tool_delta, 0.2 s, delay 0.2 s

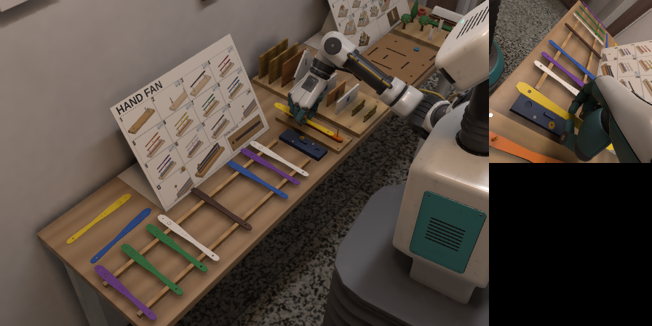R 168 1006 1143, -5 100 4, -67 -1 -74, 2, tips 17 33 107, 18 58 108, 6 44 71, -10 41 63, -22 39 57. Base. Camera 1866, 0 72 70, 100 0 0

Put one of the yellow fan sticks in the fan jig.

R497448500499498498498t500502499i500497499m500500500r500500500l500500500 B500500500
